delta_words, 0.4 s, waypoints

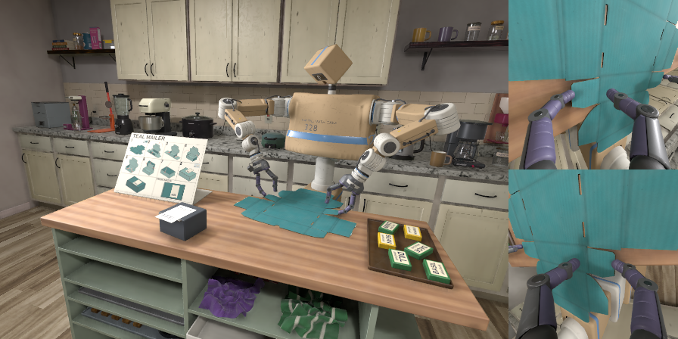R 86 423 1163, 40 86 -31, -69 51 52, 49, tips 0 -29 146, 0 37 148. L 335 422 1014, -46 86 21, -78 -51 36, 49, tips 0 29 146, 0 -37 148. Base. Camera 468, 1 27 96, 100 -3 0

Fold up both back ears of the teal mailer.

R right 21 up 22 near 12 tipaway 7 tipleft 9 close 14t500500500i500481497 L left 20 up 20 away 12 tipnear 5 tipright 10 close 13t500500500i500519496 B500500500
